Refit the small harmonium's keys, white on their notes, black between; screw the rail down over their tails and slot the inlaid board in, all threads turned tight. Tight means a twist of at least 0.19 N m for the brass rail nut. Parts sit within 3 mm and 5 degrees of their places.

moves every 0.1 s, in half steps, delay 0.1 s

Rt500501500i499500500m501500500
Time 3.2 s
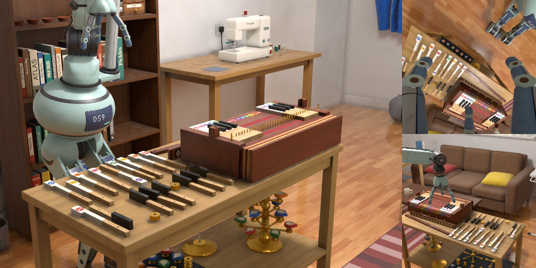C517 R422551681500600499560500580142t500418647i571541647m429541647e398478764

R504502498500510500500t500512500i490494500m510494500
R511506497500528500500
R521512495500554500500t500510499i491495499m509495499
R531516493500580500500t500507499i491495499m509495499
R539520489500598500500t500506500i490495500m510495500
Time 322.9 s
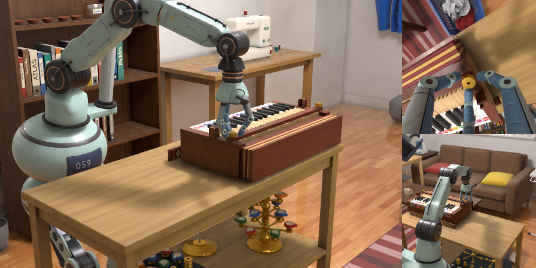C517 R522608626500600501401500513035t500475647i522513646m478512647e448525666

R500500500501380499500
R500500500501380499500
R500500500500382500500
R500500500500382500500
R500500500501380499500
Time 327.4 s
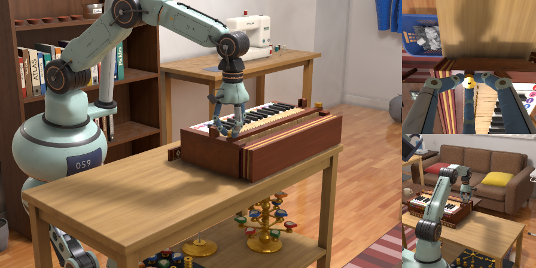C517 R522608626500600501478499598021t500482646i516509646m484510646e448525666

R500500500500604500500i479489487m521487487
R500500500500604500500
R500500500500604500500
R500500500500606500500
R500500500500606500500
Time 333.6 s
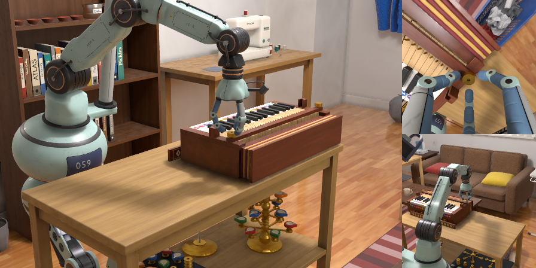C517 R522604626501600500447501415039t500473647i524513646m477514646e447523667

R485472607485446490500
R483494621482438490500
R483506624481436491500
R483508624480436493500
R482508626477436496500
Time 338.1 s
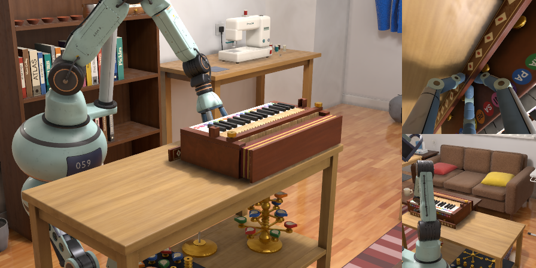C517 R514634701531591471566458438017t500484648i514509647m486509647e444509702

Rt500518494i497497500m501496500
Rt500521491i496494499m501494499
Rt500520489i496490498m502490498
Rt500518487i496486496m503487496
Rt500514489i496483494m503483494
hold
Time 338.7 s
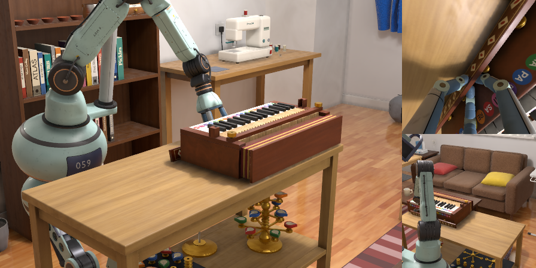C517 R514634701531591471566458438014t500490648i513511648m486511648e444509702

hold
R496498504
R493496507
R488494511
R482490514
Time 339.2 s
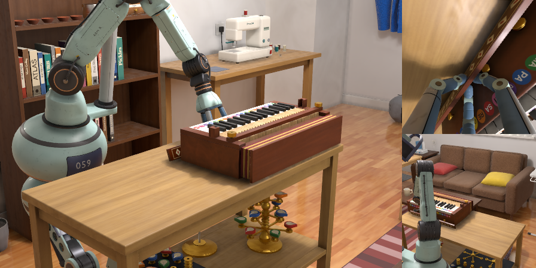C517 R513634701531591471566458438013t500486648i513507647m486506646e443508702

R477468523503500505500
R476440530508500509500
R487406523515500516500
R503380511521500521500
R520372502524500524500
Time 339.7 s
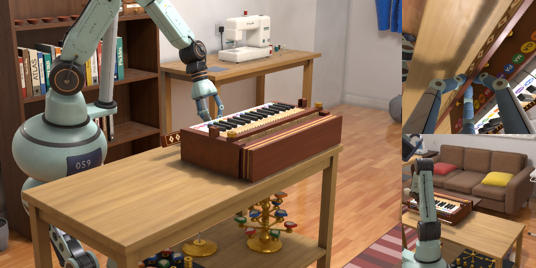C517 R509618707523595478569468435013t500486648i513507647m486506646e430500701

R538378491525498523500
R567410466521498519500
R593446441515498513500
R606478426509500508500
R606494423504500504500
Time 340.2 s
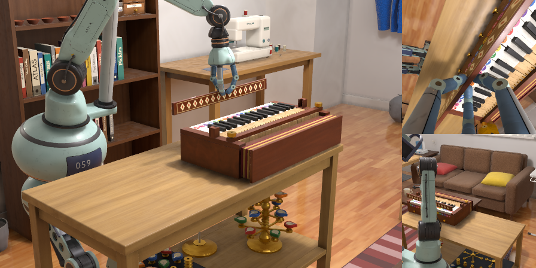C517 R522594701508600496573491432013t500486648i513507647m486506646e435503697

R606502423504500504500
R598504429503500503500
R575508446501500501500
R549510466
R523506483
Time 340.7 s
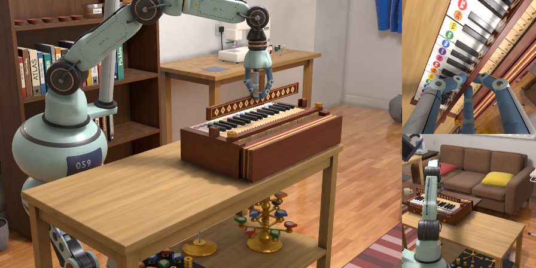C517 R547595682503600500574498432013t500486648i513507647m486506646e459526691

R508500494
hold
hold
R501502501499498499500
R504506501499496499500
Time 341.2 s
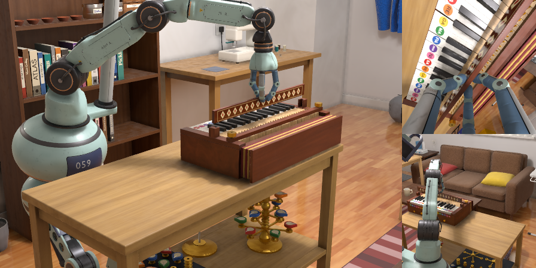C517 R550596680504600500574497432013t500486648i513507647m486506646e461530690

R503506500
R500506500
R500506500
R500506500
R499504499
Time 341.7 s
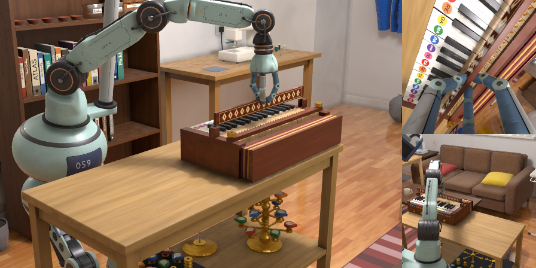C517 R551597680504600499575496434013t500486648i513507647m486506646e462531690

R499502499
hold
R503502500
R503502503
R502502504
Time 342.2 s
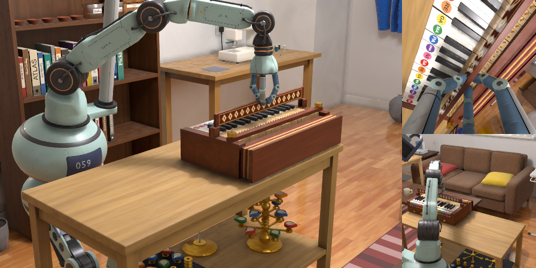C517 R551598680505600499575496434013t500486648i513507647m486506646e462531690

R497500503
R496502502
R499504499499500501500
R501506499
R501506499499500501500
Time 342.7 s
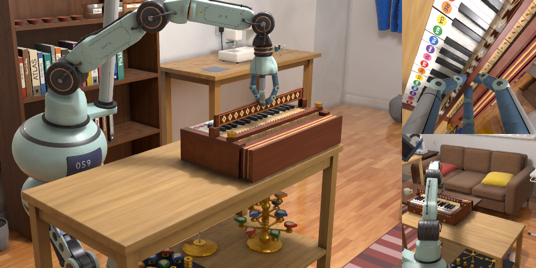C517 R551599680504600499575496434013t500486648i513507647m486506646e462531691

R501504499497500503500
R501502501
R500502503
hold
R499500499
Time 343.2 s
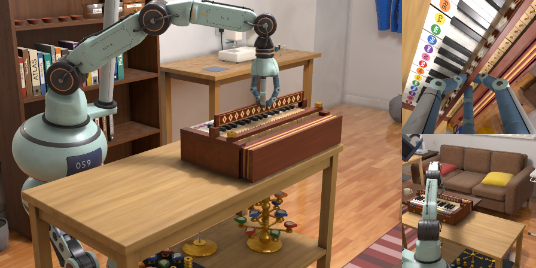C517 R551601680502600498575497434013t500486648i513507647m486506646e463532691

hold
hold
hold
R500508500
R500516500
R500520500
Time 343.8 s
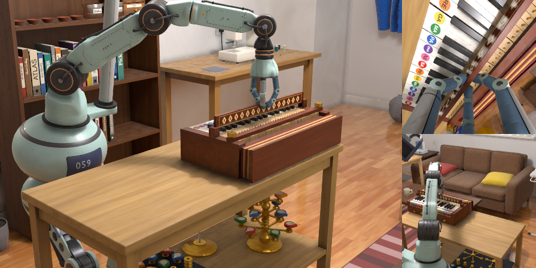C517 R551602680502600498575497434013t500486648i513507647m486506646e463533691

R500520500
R500518500
R500514500
R500508500
hold
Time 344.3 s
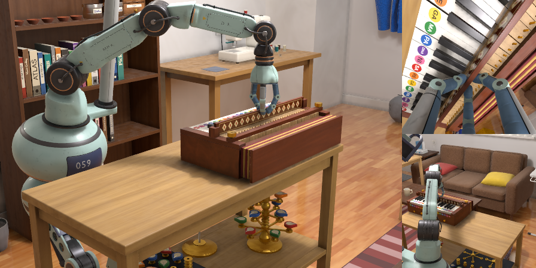C517 R551607680502600498575496434013t500486648i513507647m486506646e464533691

hold
R500502500t500502499i500501500m500501500
Rt500499500i499500500m501500500
Rt500498500i502501500m498501500
Rt500497500i504501500m496501500
Rt500489499i510504500m490505500
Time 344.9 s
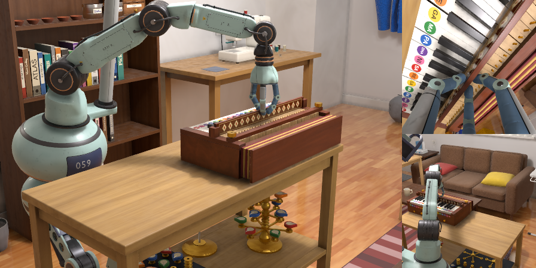C517 R551607680503600498575496434016t500484648i513508647m486508646e464533691

Rt500484498i514507500m486508500
Rt500489499i510506500m491506500
Rt500496499i505503500m496503500
hold
Rt500501500m501500500
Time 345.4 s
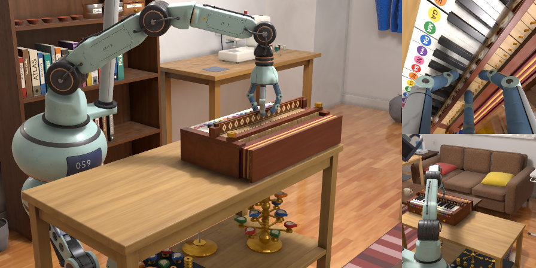C517 R551607680502600498575497434044t500470646i526515647m474515646e464533691

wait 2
R500480500t500491500i507505500m493505500
R497456500
R487428502
R470412503i503501500
R435420507
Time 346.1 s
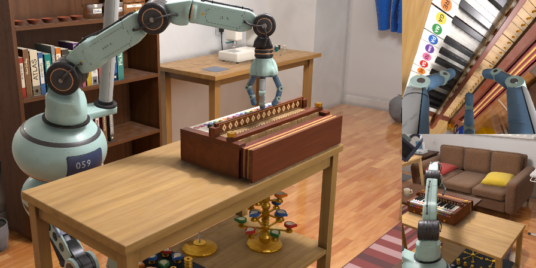C517 R550598680503600498575496434059t500462646i532519647m468519646e462531691

R404442511
R389460513
R393472512
R418484510
R445490507
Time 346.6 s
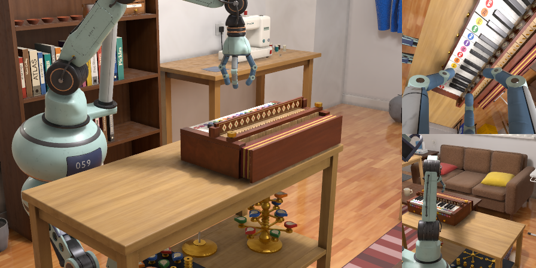C517 R526583683503600497575496434061t500461646i533519647m467519646e439506692

R475496504
R494498500
hold
hold
hold
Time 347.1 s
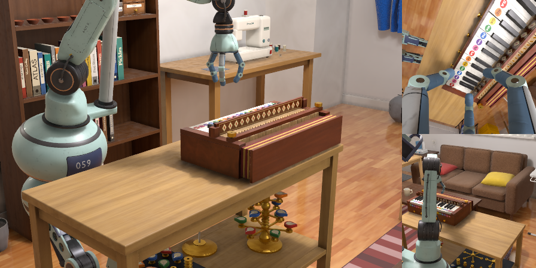C517 R519582684503600497575496434061t500461646i533519647m467519646e432502692

hold
hold
hold
hold
hold
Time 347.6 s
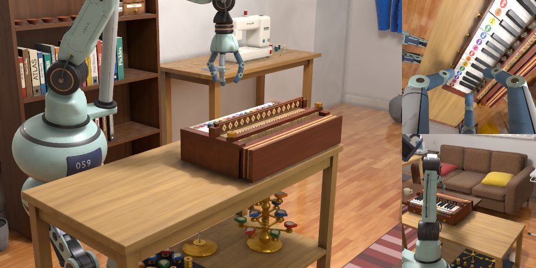C517 R519582684502600498575497434061t500461646i533519647m467519646e432502692

hold
hold
hold
hold
hold
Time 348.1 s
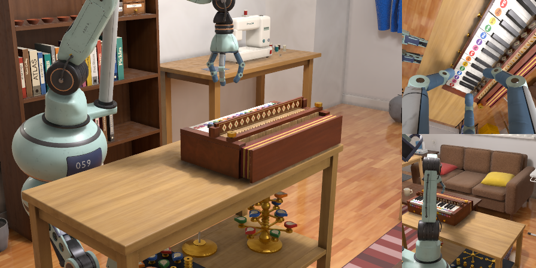C517 R519582684502600498575497434061t500461646i533519647m467519646e432502692

done
